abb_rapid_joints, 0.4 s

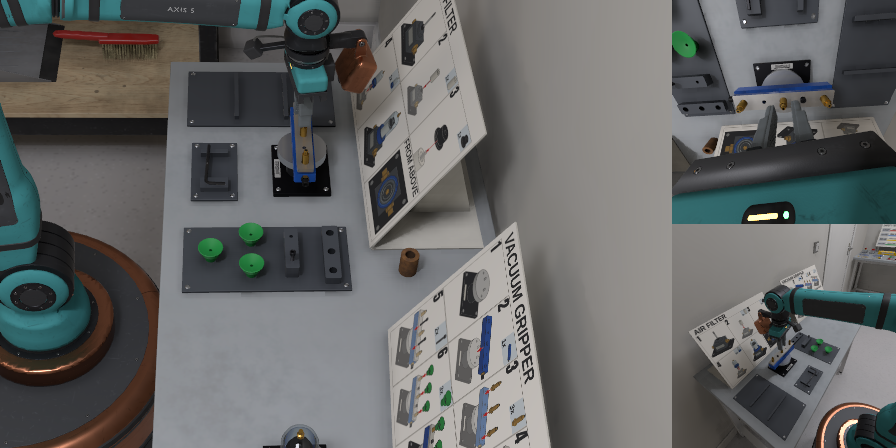R joints -1 -11 108 0 83 -5, 540 10 138, 0 1 -100, -11 99 1, 21. Camera 343 -1339 1370, 13 66 -74, 99 -12 7
MoveAbsJ [-1.0,-11.3,108.0,0.4,83.4,-5.4], vmax, fine, tool0;
g_MoveTo 21.3;

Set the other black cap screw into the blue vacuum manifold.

MoveAbsJ [12.2,-11.9,108.5,-0.2,83.4,-13.9], vmax, fine, tool0;
g_MoveTo 22.8;
